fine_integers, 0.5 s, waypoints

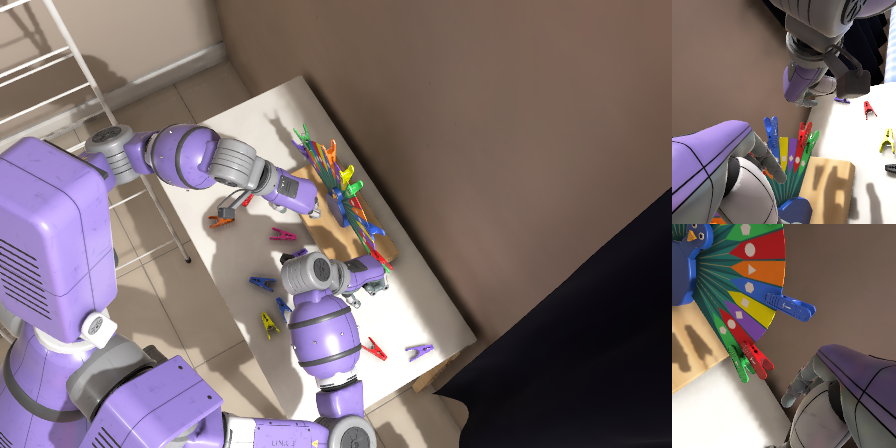R 506 -235 169, -4 -38 -92, 99 -12 0, 28, tips 15 17 124, 15 77 125, 6 44 74, -10 40 66. L 513 -34 246, 13 8 -99, -52 85 0, 28, tips 15 -17 124, 15 -77 125, 6 -44 74, -10 -40 66. Base. Camera 163 -423 1462, 29 24 -93, 68 -73 3
50551,-23540,16939,21303,18910,-4244,2791,1544,1722,12438,1506,7661,12536,610,4365,7403,-997,4036,6551,51307,-3447,24570,-8105,28787,608,2838,1511,-1674,12402,1474,-7652,12539,623,-4374,7399,-991,-4045,6593,0,0,0

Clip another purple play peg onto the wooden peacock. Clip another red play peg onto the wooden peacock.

46946,-25543,9939,18693,18380,-6274,2796,1523,1675,12438,1502,7647,12536,659,4400,7428,-999,4035,6561,47067,-3305,13570,-1461,25161,386,2877,1497,-1608,12405,1451,-7660,12551,622,-4382,7418,-996,-4082,6537,0,-20,-1
